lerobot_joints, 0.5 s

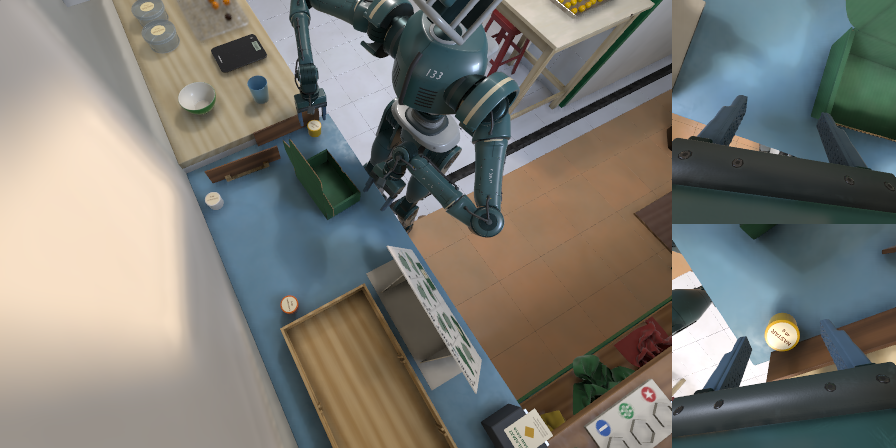R joints 91 73 -111 131 77 -72 -10, 327 -270 121, 2 4 -100, 94 -34 1, 80. L joints 55 48 -76 138 39 -95 82, 367 148 136, 43 -1 -90, -1 -100 0, 82. Torso joints 490. Base. Camera 777 457 1129, -23 -30 -93, -79 62 0
{"right_j1.pos": 91.4, "right_j2.pos": 72.6, "right_j3.pos": -110.7, "right_j4.pos": 131.0, "right_j5.pos": 77.4, "right_j6.pos": -72.4, "right_j7.pos": -10.2, "right_grip.pos": 73, "left_j1.pos": 54.7, "left_j2.pos": 47.7, "left_j3.pos": -75.9, "left_j4.pos": 137.8, "left_j5.pos": 39.4, "left_j6.pos": -95.0, "left_j7.pos": 82.0, "left_grip.pos": 74, "t1.pos": 489.5, "forward.pos": 0.0, "left.pos": 0.0, "turn_left.pos": 0.0}

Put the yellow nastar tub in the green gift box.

{"right_j1.pos": 89.0, "right_j2.pos": 73.8, "right_j3.pos": -116.9, "right_j4.pos": 129.9, "right_j5.pos": 71.2, "right_j6.pos": -70.0, "right_j7.pos": -21.0, "right_grip.pos": 73, "left_j1.pos": 55.7, "left_j2.pos": 47.7, "left_j3.pos": -77.0, "left_j4.pos": 137.7, "left_j5.pos": 39.7, "left_j6.pos": -94.7, "left_j7.pos": 82.7, "left_grip.pos": 74, "t1.pos": 489.4, "forward.pos": 0.0, "left.pos": 0.1, "turn_left.pos": 0.0}
